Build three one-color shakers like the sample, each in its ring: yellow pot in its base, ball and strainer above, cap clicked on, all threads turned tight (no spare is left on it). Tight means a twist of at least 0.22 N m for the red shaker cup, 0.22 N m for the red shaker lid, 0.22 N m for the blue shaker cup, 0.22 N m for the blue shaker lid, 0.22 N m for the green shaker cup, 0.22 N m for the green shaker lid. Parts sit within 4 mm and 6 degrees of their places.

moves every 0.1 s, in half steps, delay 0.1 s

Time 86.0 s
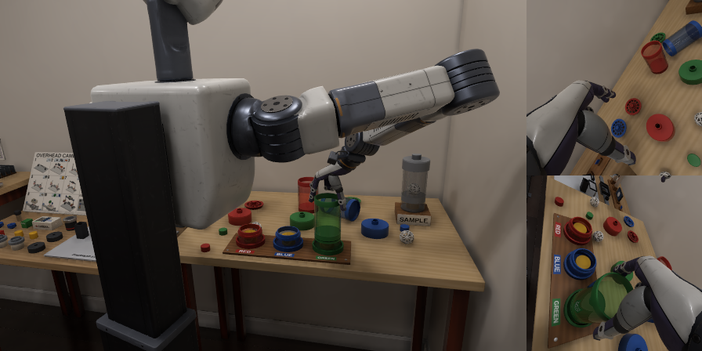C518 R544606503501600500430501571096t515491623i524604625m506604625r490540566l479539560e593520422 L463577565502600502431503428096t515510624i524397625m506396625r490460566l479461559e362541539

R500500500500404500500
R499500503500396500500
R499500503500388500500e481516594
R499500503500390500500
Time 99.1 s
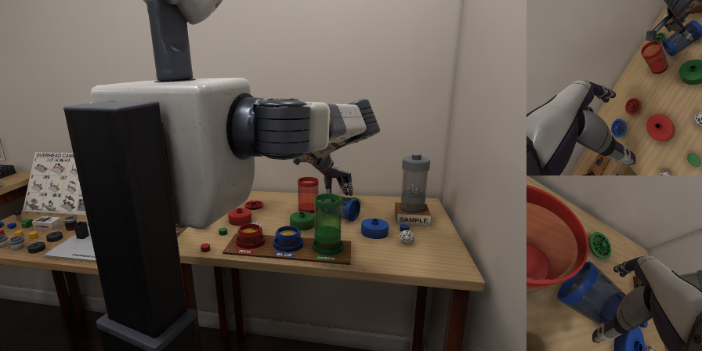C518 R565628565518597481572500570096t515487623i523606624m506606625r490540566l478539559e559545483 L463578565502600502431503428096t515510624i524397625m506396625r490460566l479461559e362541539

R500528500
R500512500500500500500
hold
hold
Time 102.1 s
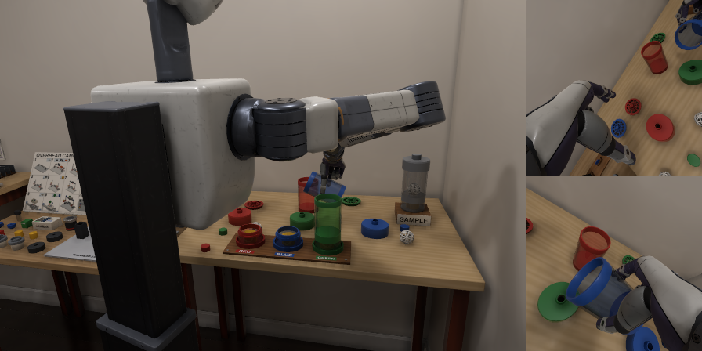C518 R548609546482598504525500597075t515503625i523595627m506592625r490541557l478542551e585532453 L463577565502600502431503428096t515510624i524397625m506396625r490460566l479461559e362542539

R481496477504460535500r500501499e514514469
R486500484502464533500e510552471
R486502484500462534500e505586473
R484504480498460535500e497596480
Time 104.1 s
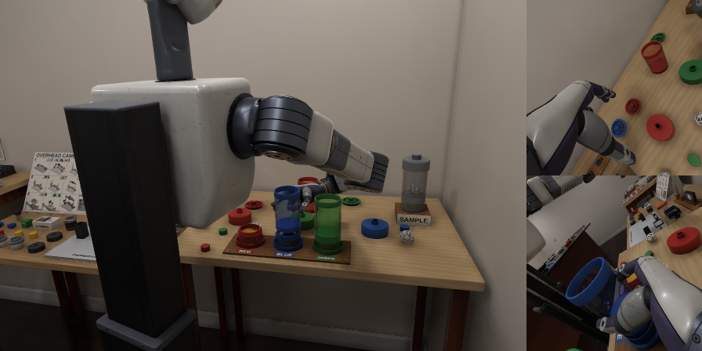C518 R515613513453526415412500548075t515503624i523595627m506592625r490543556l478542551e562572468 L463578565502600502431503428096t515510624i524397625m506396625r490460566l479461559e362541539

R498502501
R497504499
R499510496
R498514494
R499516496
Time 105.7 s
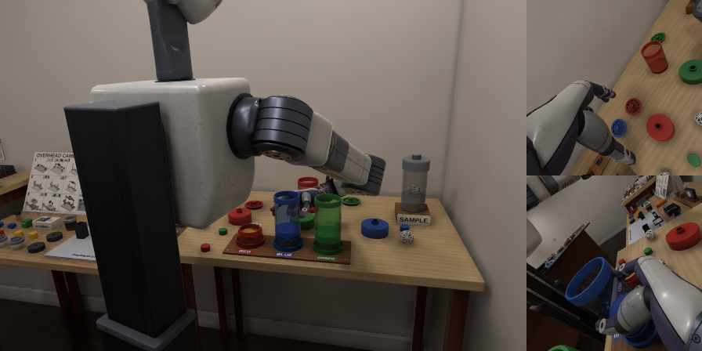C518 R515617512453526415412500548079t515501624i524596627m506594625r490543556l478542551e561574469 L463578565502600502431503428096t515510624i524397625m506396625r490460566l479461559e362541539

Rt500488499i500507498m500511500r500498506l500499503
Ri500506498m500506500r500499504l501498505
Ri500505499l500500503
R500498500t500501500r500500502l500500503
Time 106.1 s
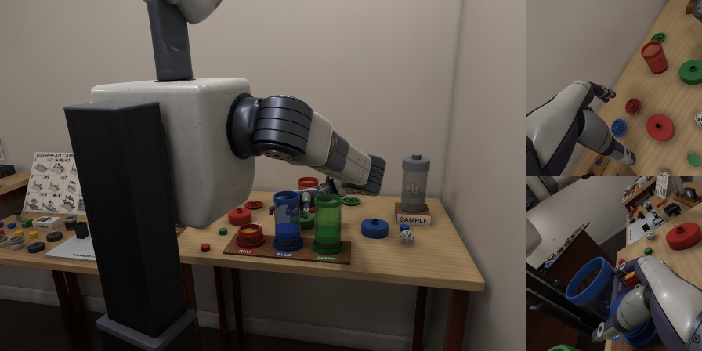C518 R515617512453526415412500548096t515488623i524601626m506605626r490541561l478540555e561574469 L463578565502600502431503428096t515510624i524397625m506396625r490460566l479461559e362541539

R501490502l500500502
R502478506i500501500r500500502
R503458509r500500502l501500501
R505438509r500500502l501500501
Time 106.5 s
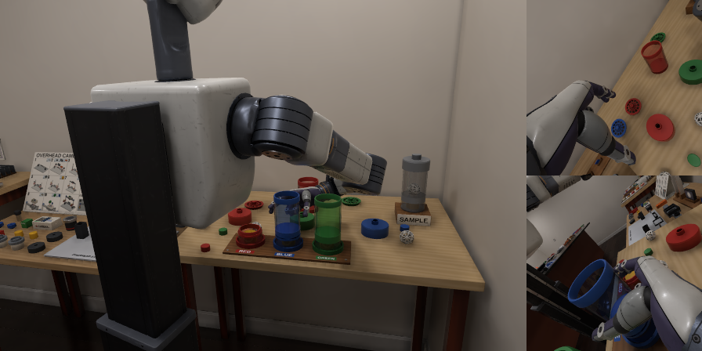C518 R515615512453526415412500548096t515489623i524605624m506605626r490541563l478540558e561574468 L463578565502600502431503428096t515510624i524397625m506396625r490460566l479461559e362541539

R505426509504494499500r500500502
R503428508508486497500l500499501e513460512
R496442506515470494500r500499501e492454537
R491460503524452491500
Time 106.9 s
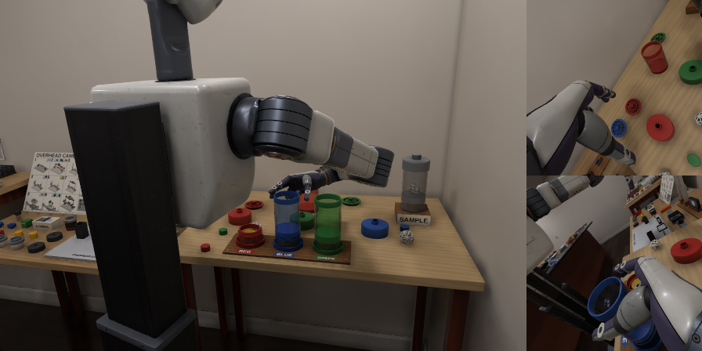C518 R516601514457529414410500544096t515489623i524605625m506605626r490541565l479540559e565568469 L463577565502600502431503428096t515510624i524397625m506396625r490460566l479461559e362541539

R487474500533436492500r500499501
R486482497538428494500e455456557
R487488494542424499500e462440552
R490488491542422504500e471432543
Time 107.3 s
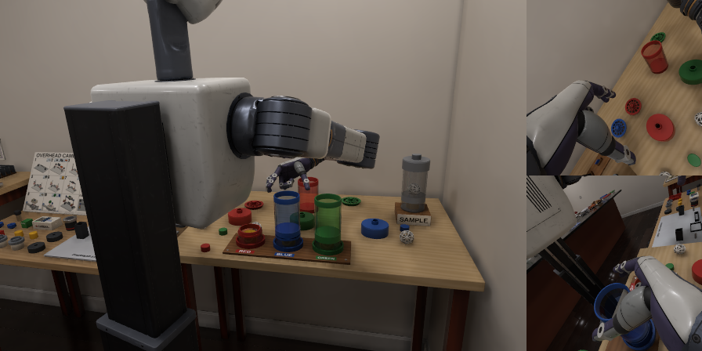C518 R515596514495549413400499506096t515489623i524605625m506605626r490540566l478539559e558559480 L463578565502600502431503428096t515510624i524397625m506396625r490460566l479461559e362541539

R491488488542422510500e483432530
R490488489540424515500e491428521
R492488490538424522500e494424517
R496488489533424526500e502436506
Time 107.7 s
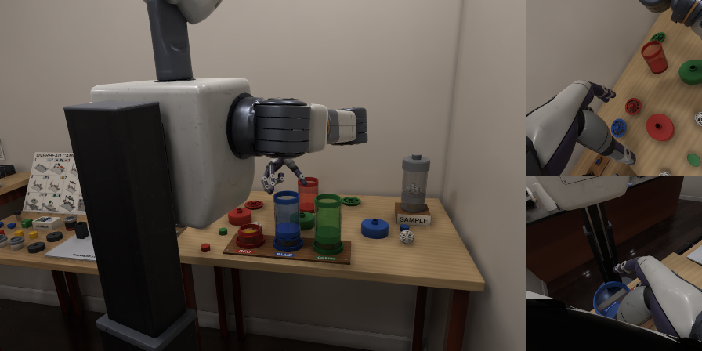C518 R515595513532572439412500453096t515489623i524605625m506605626r490540566l478539559e554545486 L463578565502600502431503428096t515510624i524397625m506396625r490460566l479461559e362541539

R497490486529424532500e508438499
R500492487526424535500e514454493
R500490489521422539500e514450491
R502492489515424539500e517462487
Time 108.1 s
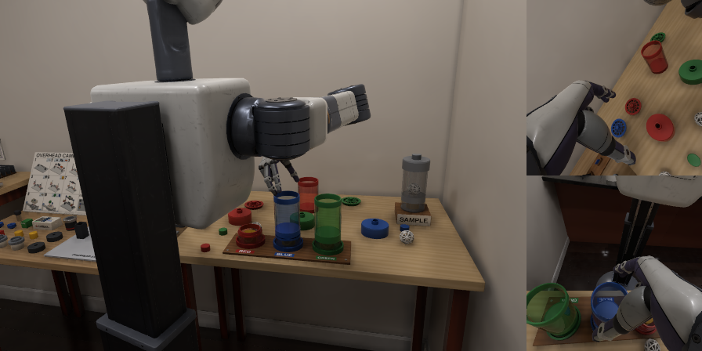C518 R514593512538590477448500414096t515489623i524605625m506605626r490540566l478539559e555532487 L463577565502600502431503428096t515510624i524397625m506396625r490460566l479461559e362541539

R503492490509424541500e520470484
R504494494503426542500e518476485
R503500497499434537500
R503508497497444531500e512500491
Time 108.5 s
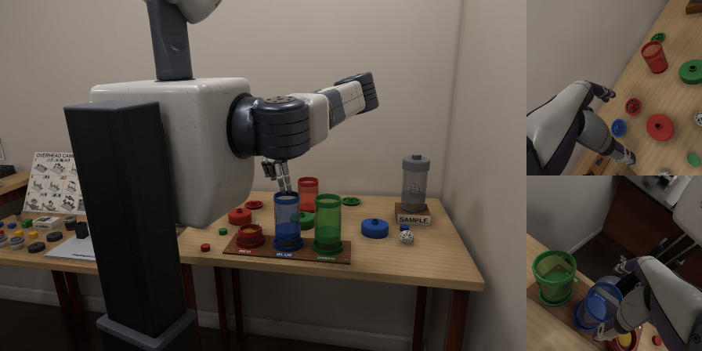C518 R514592511516599500499500400096t515489623i524605625m506605626r490540566l478539559e559525484 L463578565502600502431503428096t515510624i524397625m506396625r490460566l479461559e362541539

R502512499497464520500
R502514499497482510500
R500510500497494503500
hold
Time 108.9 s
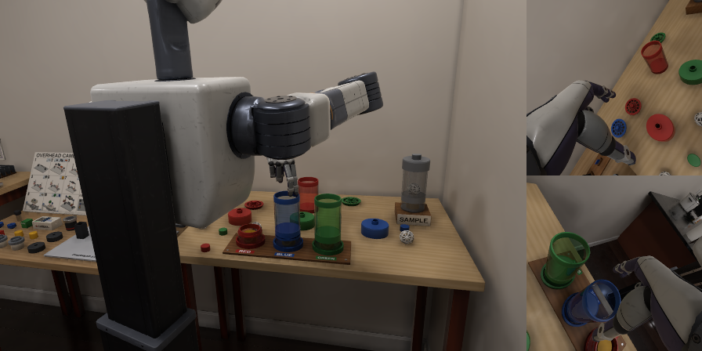C518 R514594511501600501527500404096t515489623i524605625m506605626r490540566l478539559e561526482 L463577565502600502431503428096t515510624i524397625m506396625r490460566l479461559e362541539

hold
hold
R500510500
R499520498
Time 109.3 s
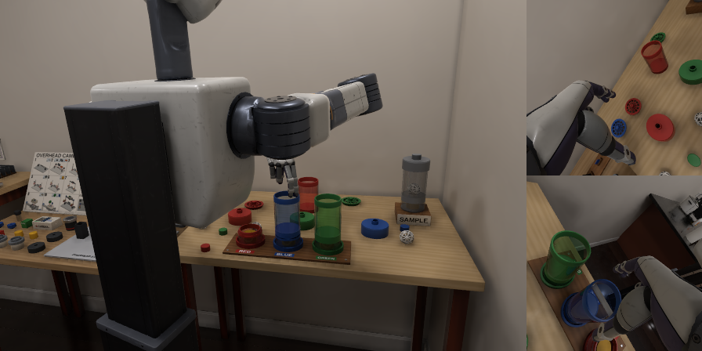C518 R514595511500600500528500404096t515489623i524605625m506605626r490540566l478539559e560527483 L463578565502600502431503428096t515510624i524397625m506396625r490460566l479461559e362541539

R497536499
R497546499
R499544498
R500530500
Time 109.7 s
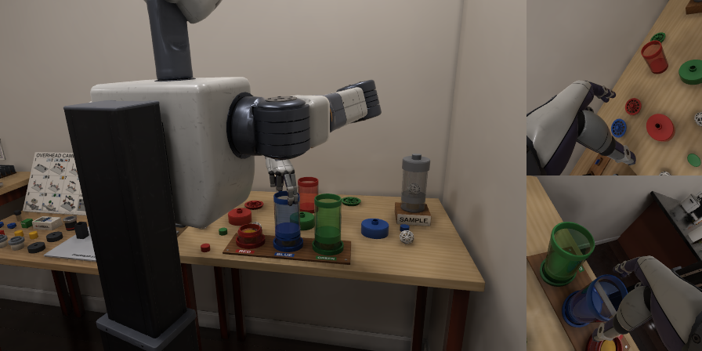C518 R513602510500600500528499404096t515489623i524605625m506605626r490540566l478539559e560531483 L463578565502600502431503428096t515510624i524397625m506396625r490460566l479461559e362541539

R500516500
hold
hold
hold
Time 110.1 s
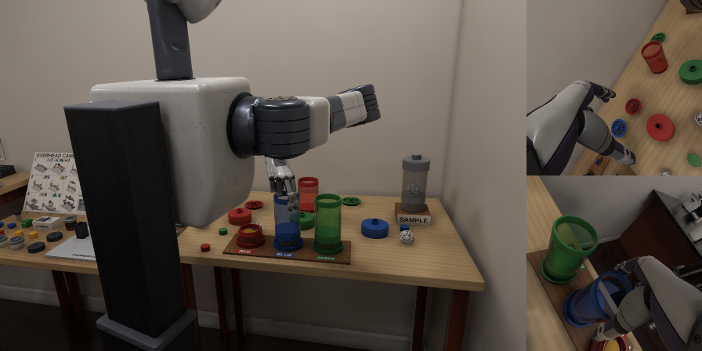C518 R513605510500600500528500404096t515489623i524605625m506605626r490540566l478539559e560533484 L463577565502600502431503428096t515510624i524397625m506396625r490460566l479461559e362541539

Rt500510502i500496501m500496500
hold
Rt500509501i500495501m500496500
Ri500495500m500496500
Rt500503500m500496500
Rt499504500i500497500m500496500
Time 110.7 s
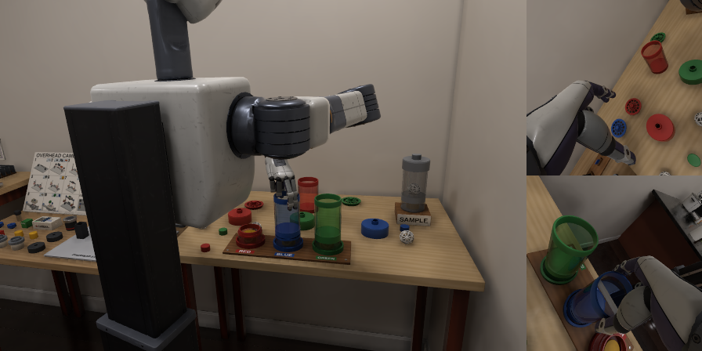C518 R513605510500600500528500404085t516499625i524598626m506600626r490540566l478539559e560533483 L463578565502600502431503428096t515510624i524397625m506396625r490460566l479461559e362541539

Rt500505500i500496500m500496500
Rt500504500m500495500
Rt500499500i500497500m500495500
Rt500498500i500502500m500495500
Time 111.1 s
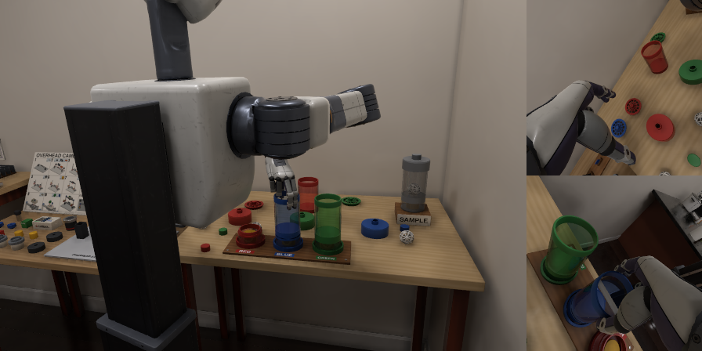C518 R513605511500600500528500404076t515503624i524594626m506595626r490540566l478539559e560533483 L463578565502600502431503428096t515510624i524397625m506396625r490460566l479461559e362541539

Rm500495500
Rt500508500i500497500m500498499r500500499
Rt501522499i499489500m500493499r500500497l500501498
Rt501534497i499484501m500487499l501500497
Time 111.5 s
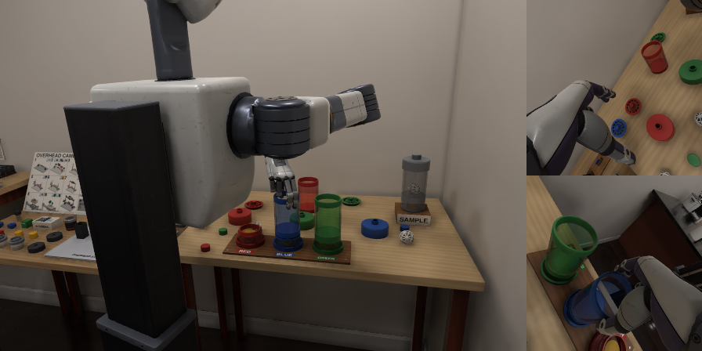C518 R513605510500600500528500404077t515501624i524594626m506591625r490540566l478539559e560533483 L463577565502600502431503428096t515510624i524397625m506396625r490460566l479461559e362541539

Rt502534496i499484500m500483498r500500497l501501497
Rt502535495i499481500m500481498r500500497l501501498
Rr500500497l500500498
Rr500500497l500500498
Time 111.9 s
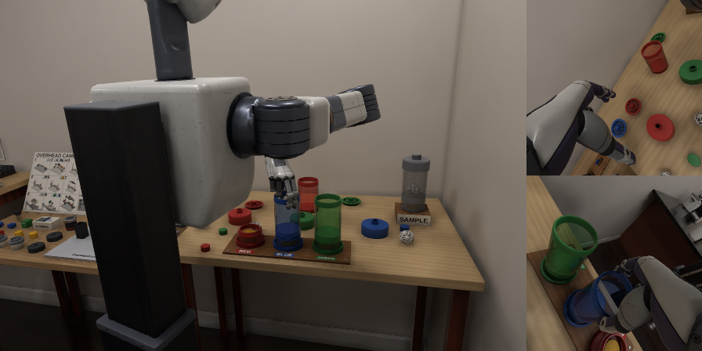C518 R513605511500600500528500404072t515505625i524592626m506591625r490540562l479540556e560533483 L463578565502600502431503428096t515510624i524397625m506396625r490460566l479461559e362541539

Rr500500497l500500498
hold
R500508500r500501498l500501498e499494503
R500514500500506500500e500500500
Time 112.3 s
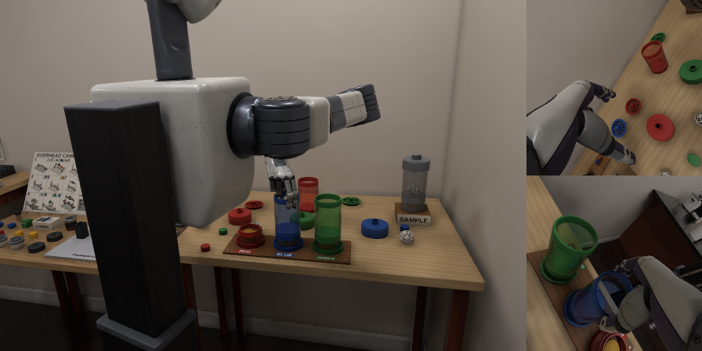C518 R513605511500600500528500404072t515505625i524592626m506591625r490540559l479540554e560533483 L463578565502600502431503428096t515510624i524397625m506396625r490460566l479461559e362541539

R502514499500544500500e517510487
R502514499501586502500r499501499l500501499e538520469
R504514499501612502500e555524452
R504514499501616502500e560520444
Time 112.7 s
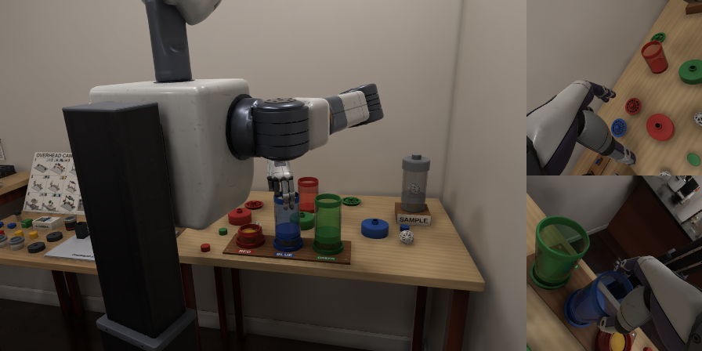C518 R513605511501600500500500400072t515504624i524591626m507591625r490541557l478541552e563534481 L462577565503600502431503428096t515510624i524397625m506396625r490460566l479461559e362541539

R503512497500616500500i498483500r500501499l500500499e566518431
R501512497500618500500e566512425
R501512497501618502500e566508414
R503512497501616502500e562498409
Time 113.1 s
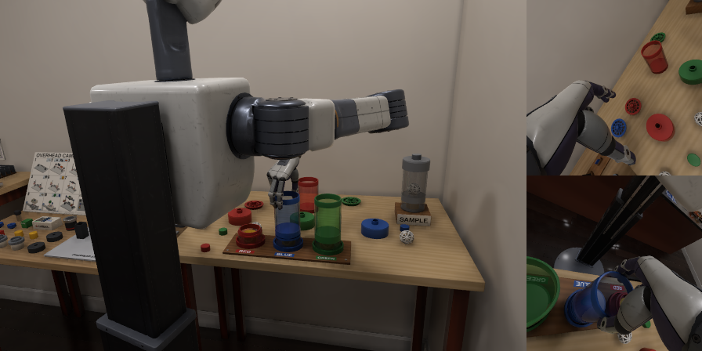C518 R514606511501600500428500430072t514504624i524591626m506590625r490542556l478542551e575536469 L463578565503600502431503428096t515510624i524397625m506396625r490460566l479461559e362541539

R500512496500618500500e556488409
R500512496500614500500e545478420
R499512496500604500500e532466435
R499512496500588500500e513438465
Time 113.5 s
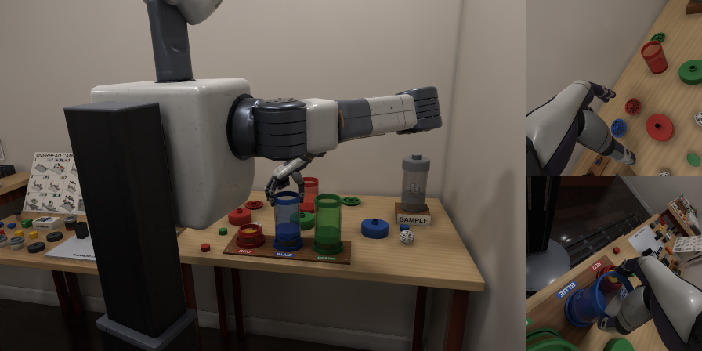C518 R514606510501600500400501503072t513504624i524591626m506591625r490542556l478542551e586533452 L463578564502600502431503428096t515510624i524397625m506396625r490460566l479461559e362542539

R499512496500576500500e492400496
R499512496500562500500e480396514
R499512496500548500500e472416523
R498510494498540501500e479448518
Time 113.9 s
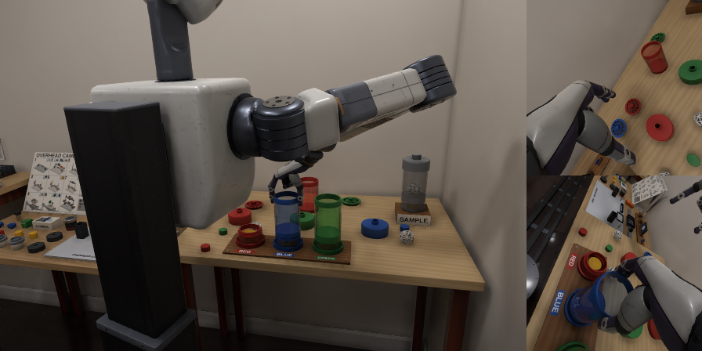C518 R514606510500600501416500554072t513504624i524591626m506591625r490542556l478542551e585517449 L463577564502600502431503428096t515510624i524397625m506396625r490460566l479461559e362541539

R498510494498536501500e500496500
R499512496498536501500e518540485
R501512497498538501500
R500512496498554501500
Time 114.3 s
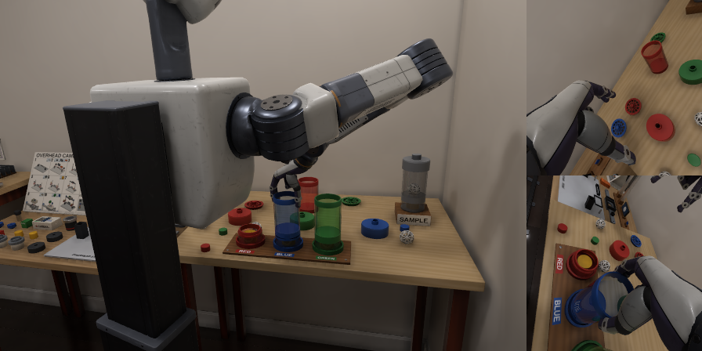C518 R514606510500600500433500574072t512504624i523591626m506591625r490542556l478542551e584513449 L463578565502600502431503428096t515510624i524397625m506396625r490460566l479461559e362541539

R499512496497576499500t507536495r500501500
R499512496499596498500e503592514
R499510498500606500500e482574549 Le500500500
R497510497500614500500e463568578
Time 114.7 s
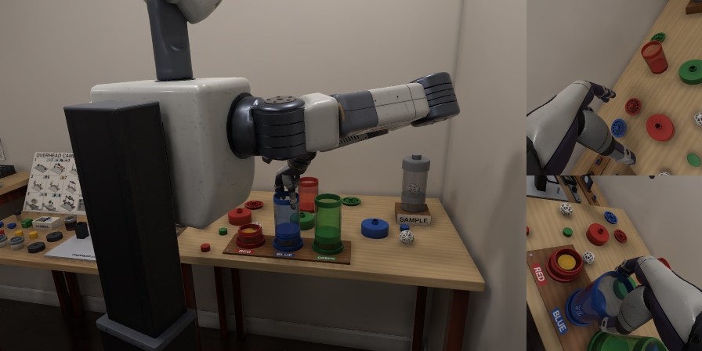C518 R514606510500600500474500597072t513505624i523591626m506591625r490543556l478542551e588529446 L463577564502600502431503428096t515510624i524397625m506396625r490460566l479461559e362541539

R496510500500616500500e447558598
R496510500500616500500e435560601
R496510500498618501500e424546600
R496510500498616501500e417504599
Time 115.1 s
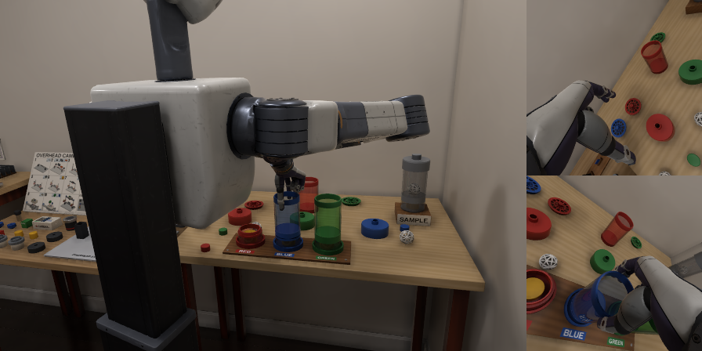C518 R514606510500600501551500586072t514505624i523592626m506591625r490543556l478542551e579541463 L463578564502600502431503428096t515510624i524397625m506396625r490460566l479461559e362541539

R494510500497616499500e417466594
R496508501497600499500t503535496i499482500e427450574
R496508501497558499500e461472538
Re484490514
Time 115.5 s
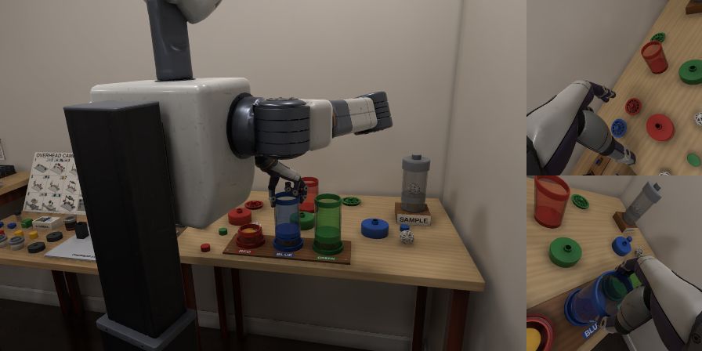C518 R513606510500600501596500527072t515505624i524592625m506591625r490543556l478542551e564536480 L463577565502600502431503428096t515510624i524397625m506396625r490460566l479461559e362541539

R499508498498504501500
hold
Rt502530497i499485500m500485498
R497504499t501513500i499494501m500493500
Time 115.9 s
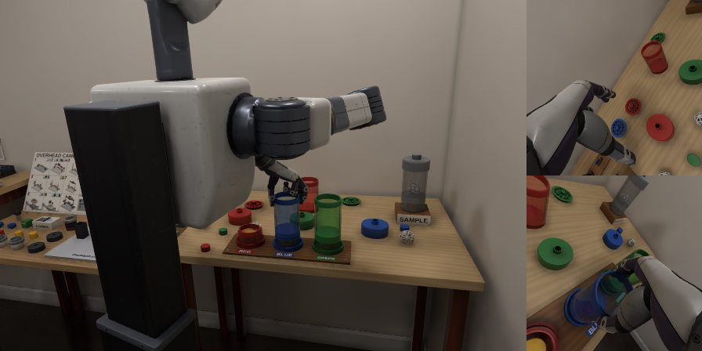C518 R513606510500600500598500518072t515505624i524592626m506591625r490543556l478542551e562535481 L463577564502600502431503428096t515510624i524397625m506396625r490460566l479461559e362541539

R499500498t500499500i500501500m500501500e495486504
R500500500t500497500i500503500m500502500e495484504
Rt500496500i500504500m500504500
Rt500487499i500512499m500513500r500499502l500499503
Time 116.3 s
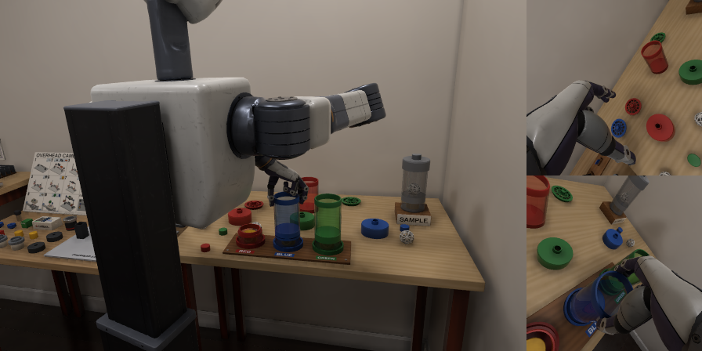C518 R513606510500600500598500518076t515502624i524594626m506593625r490543556l478542551e562533482 L463577565502600502431503428096t515510624i524397625m506396625r490460566l479461559e362541539

Ri500510499m500512500r500498506
R500498500i499504500m500506500r500499505l501498506e496494501
R500498500500498500500t501499500m500499500l501499503e497486503
R500500500500468500500m500498500r500500502l500500503e506470493 Le500500500
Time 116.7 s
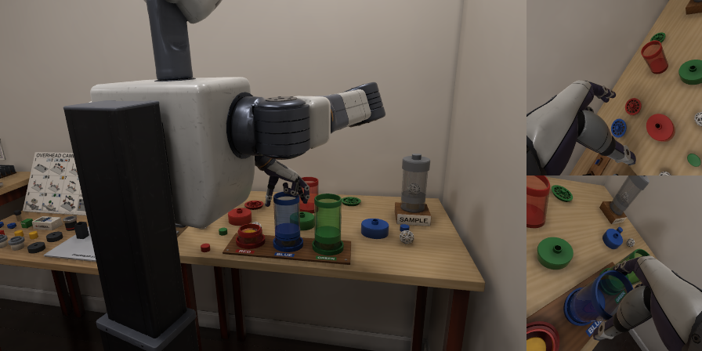C518 R513606510500600500598500518096t514490623i524605625m506605625r490541561l478540554e562532482 L463578565502600502431503428096t515510624i524397625m506396625r490460566l479461559e362541539

R499502498500428500500r500500502l500500502
R500502496500402500500r500500502
R501496497500396500500r500500502l501500502
R503500497500396500500
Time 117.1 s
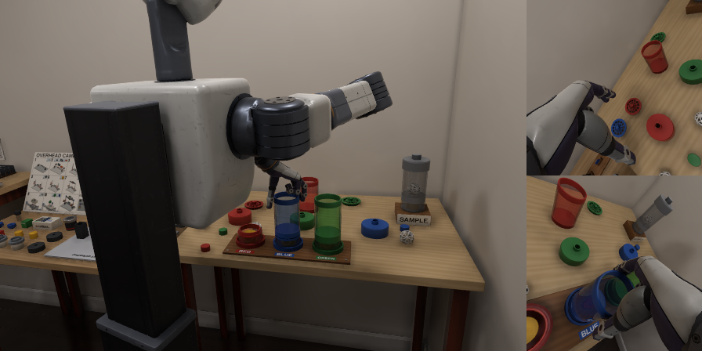C518 R513606510500600500583500556096t515490624i523603625m506603625r490541563l478540558e566526478 L463577565502600502431503428096t515510624i524397625m506396625r490460566l479461559e362541539

R501500497501396502500r500499501l500500501
R502500499501394502500r500499501l500499501e562464409
R502500499500394500500r500499501
R502500499500394500500
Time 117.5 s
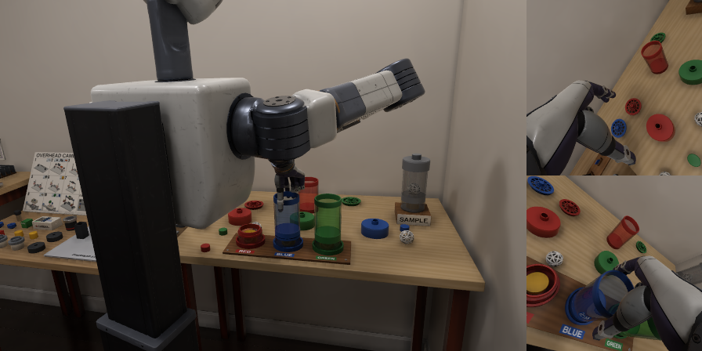C518 R513606510500600500525500597096t515490624i523603625m506603625r490541565l478539559e578519463 L463577565502600502431503428096t515510624i524397625m506396625r490460566l479461559e362541539

R502500499501396502500
R503498501501420502500
R501498504501450502500
R500500504498470501500
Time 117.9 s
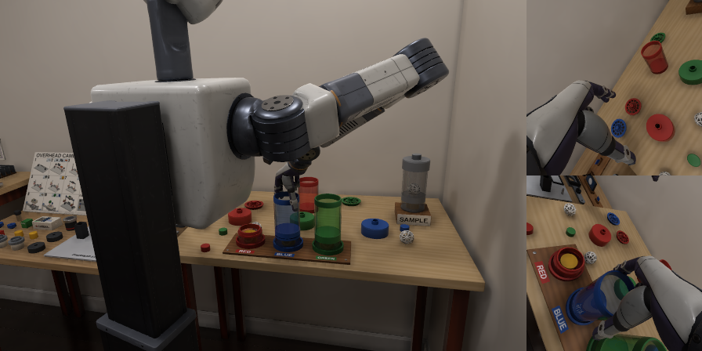C518 R514606509501600500458500591096t515490624i523604625m506603625r490540566l479539560e582510452 L463577565502600502431503428096t515510624i524397625m506396625r490460566l479461559e362541539

R501500502498478501500
R503500501500478500500e486476509
R502500499501478502500
R500500500500478500500
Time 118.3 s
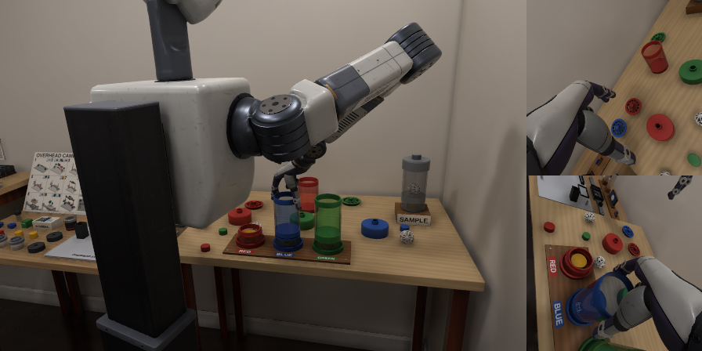C518 R514606510501600500441500581096t515490624i523604625m506603625r490540566l479539560e579503454 L463577565502600502431503428096t515510624i524397625m506396625r490460566l479461559e362541539

R500502500498478501500e476474517
R500500500500478500500e486486509
R503500501500480500500e500502500
R503500501500482500500e509514495
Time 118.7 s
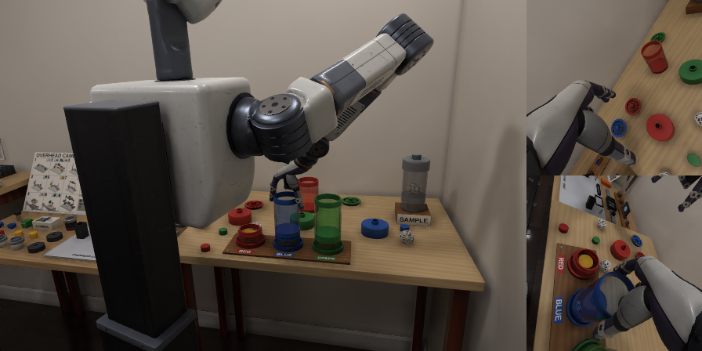C518 R514606510500600500429500570096t515490624i523604625m506603625r490540566l479539560e575499456 L463578565502600502431503428096t515510624i524397625m506396625r490460566l479461559e362541539

R501500502500482500500
R498500501500482500500
R499500498500482500500
R500500500500482500500
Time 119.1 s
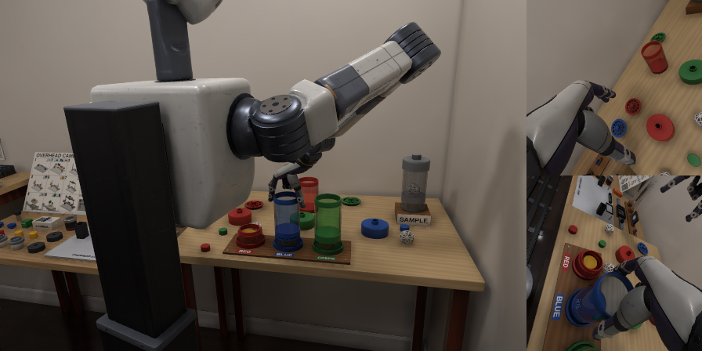C518 R514606510500600500421500561096t515490624i523604625m506603625r490540566l479539560e579505454 L463577565502600502431503428096t515510624i524397625m506396625r490460566l479461559e362541539

R500500500500482500500e524550483
R500500500500484500500
R500500500500484500500e518542485
R500500500500484500500
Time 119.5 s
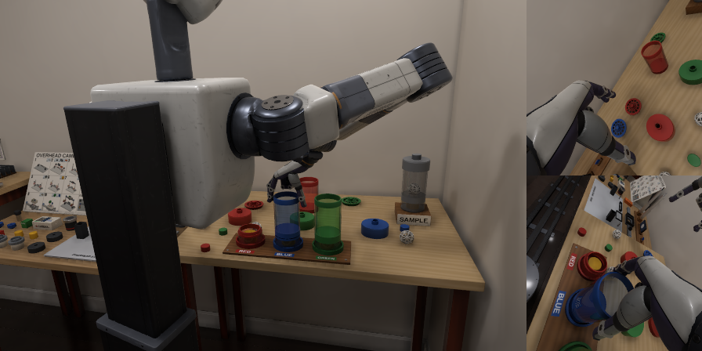C518 R514606510500600500414500551096t515490624i523604625m506603625r490540566l479539560e584514450 L463577565502600502431503428096t515510624i524397625m506396625r490460566l479461559e362541539

R500502500500484500500
R500500500500484500500e507532495
R500500500500484500500
hold
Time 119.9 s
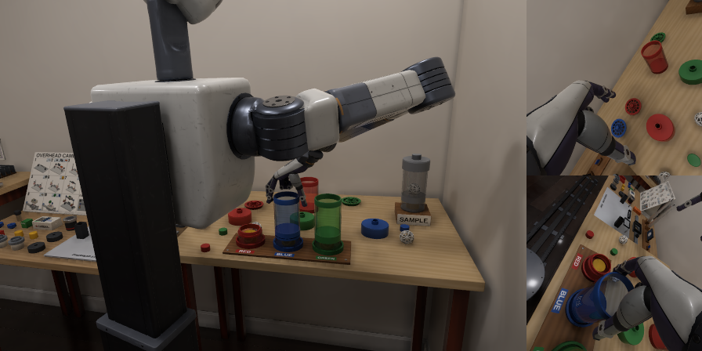C518 R514606510500600500409500541096t515490624i523604625m506603625r490540566l479539560e586521449 L463578565502600502431503428096t515510624i524397625m506396625r490460566l479461559e362541539

hold
hold
Rt500503501i500498501m500498500
Rt500507501i500494501m500495500
Ri500495500m500495500
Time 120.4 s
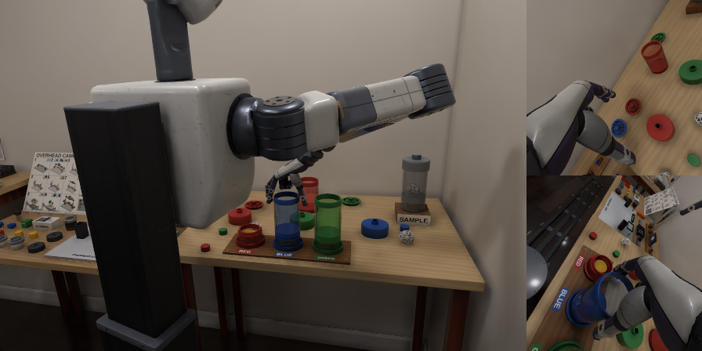C518 R514606510500600500407500537096t515491624i523603625m506603625r490540566l479539560e587523448 L463577565502600502431503428096t515510624i524397625m506396625r490460566l479461559e362541539

Ri500497500m500495500
Rt499503499i500497499m500495500
Ri500496500m500495500
Rt500504500i501496500m500495500
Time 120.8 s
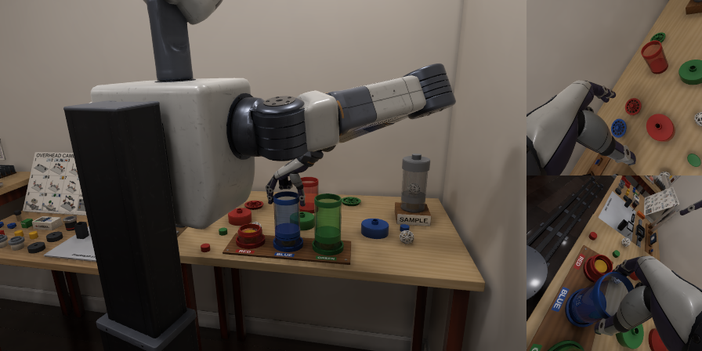C518 R514606510500600500407500537083t515498625i523597626m506596625r490540566l479539560e587523448 L463578565502600502431503428096t515510624i524397625m506396625r490460566l479461559e362541539

Rt500506500i501495500m500495500
Rt500506500m500501500
Rt500499500i500496500
Rt500508501m500495500l500500499
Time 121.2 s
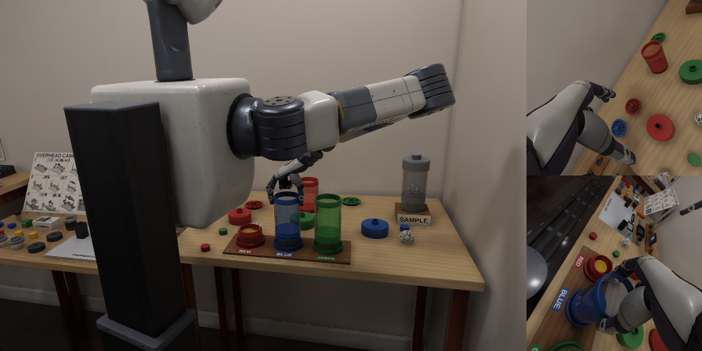C518 R514606510500600500407500537075t515502624i524592625m506593625r490540566l479539560e587523448 L463578565502600502431503428096t515510624i524397625m506396625r490460566l479461559e362541539

Rt501522500i499490501m500488500r500500498l501500498
Rt502535496i498484500m500483498r500500497l501500497
R500506500t502535496i498483500m500483498r500500497
R500512500t502534495i498482499m500482497r500500497l501500497
